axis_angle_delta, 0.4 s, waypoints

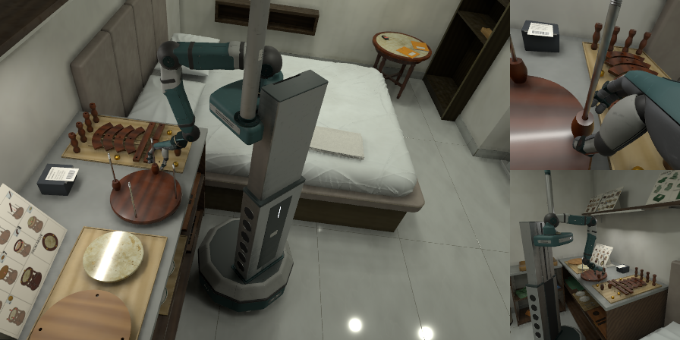R 322 344 869, -13 45 -88, 96 28 0, 50, tips 16 15 124, 24 80 126, 6 79 125. Base. Camera -781 835 2048, 49 -51 -71, -63 -77 11

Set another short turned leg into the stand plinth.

position: 0.4 -1.5 15.0; rotation: -0.52 0.55 -0.65 2.9; gripper: 5.0; thumb: 0.0 0.0 0.0; index: 0.0 0.0 0.0; middle: 0.0 0.0 0.0
base: 0.0 0.0 0.0
